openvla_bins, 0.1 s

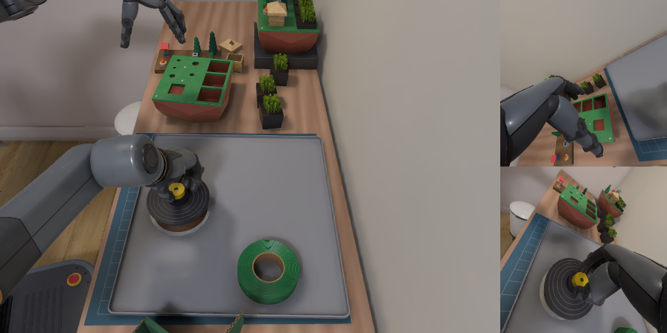R -149 44 732, -1 67 75, 39 -68 61, 25, tips 17 27 123, 26 69 124, 6 68 124, -14 64 121. L -207 -274 781, -2 65 76, -96 20 -19, 96, tips 17 13 122, 29 -106 123, 6 -107 125, -18 -107 121. Camera 670, 2 -65 -76

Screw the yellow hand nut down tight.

128 127 128 129 155 161 29 128 128 128 128 128 128 128 128 128 128 128 128 128 128 128 128 128 128 255 128 128 128 128 128 128 128 128 128 128 128 128
